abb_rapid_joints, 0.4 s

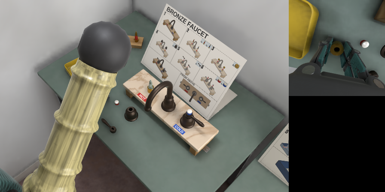R joints 141 14 20 116 -41 -36 72, 659 -146 23, 0 0 -100, -50 -87 0, 32. Torso joints 497. Camera -14 -563 1129, 54 18 -82, 29 -96 -1
MoveAbsJ [141.3,13.9,19.6,116.0,-40.7,-36.3,72.0], vmax, fine, tool0;
g_MoveTo 32.3;
Set_torso [497.4];

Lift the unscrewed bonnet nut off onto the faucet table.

MoveAbsJ [141.2,13.9,19.5,116.0,-40.7,-36.2,72.0], vmax, fine, tool0;
g_MoveTo 45.9;
